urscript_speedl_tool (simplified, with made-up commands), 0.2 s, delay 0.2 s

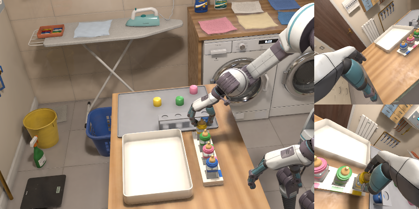R 148 1145 1352, 1 100 -1, -99 1 16, 42, tips 21 26 153, 29 89 154, 5 88 154. L 324 917 770, 0 100 -1, 99 0 -13, 119, tips 21 14 152, 30 -130 154, 6 -130 154. Base. Camera 1268, -4 60 80, 100 6 0

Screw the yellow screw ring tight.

right: speedl(in_tool([0.003, 0.000, -0.001, 0.00, 0.00, 0.00]), a=5)
right: rq_move(196)
right: set_thumb([0.000, 0.000, 0.000])
right: set_index([0.000, 0.000, 0.000])
right: set_middle([0.000, 0.000, 0.000])
left: speedl(in_tool([0.000, 0.000, 0.000, 0.00, 0.00, 0.00]), a=5)
left: rq_move(0)
left: set_thumb([0.000, 0.000, 0.000])
left: set_index([0.000, 0.000, 0.000])
left: set_middle([0.000, 0.000, 0.000])
set_base([0.000, 0.000, 0.00])
